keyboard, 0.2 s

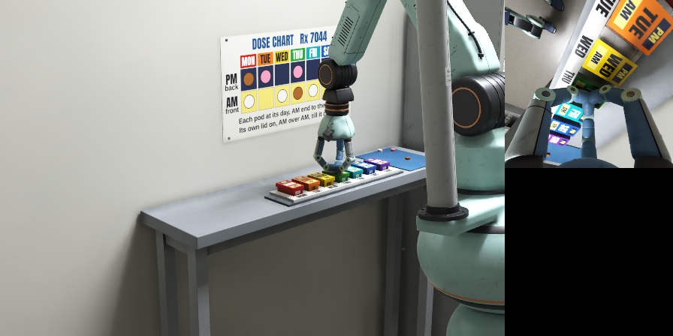R 203 530 1802, 0 100 1, -65 -1 76, 0, tips 0 -6 131, 5 3 131, -6 2 131. Base. Camera 1416, 0 28 96, 100 2 0

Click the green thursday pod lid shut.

> f8 z13 thumb 0 -2 3 index 3 2 6 middle -3 3 6
